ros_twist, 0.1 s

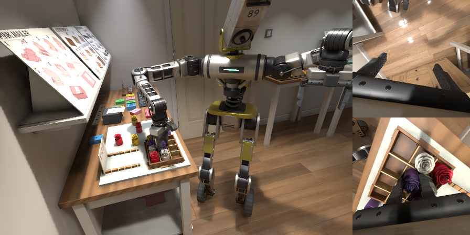R 433 -251 70, 0 0 -100, 99 -15 0, 36. L 330 331 303, 0 0 -100, 0 100 0, 110. Base. Camera 1065 116 597, -81 -37 -46, -38 92 -7

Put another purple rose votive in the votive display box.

right_twist: {linear: {x: 0.001, y: 0.003, z: -0.029}, angular: {x: 0.00, y: 0.00, z: 0.00}}
right_gripper: {position: 0.034}
left_twist: {linear: {x: 0.000, y: 0.000, z: 0.000}, angular: {x: 0.00, y: 0.00, z: 0.00}}
left_gripper: {position: 0.110}
cmd_vel: {linear: {x: 0.000, y: 0.000}, angular: {z: 0.00}}
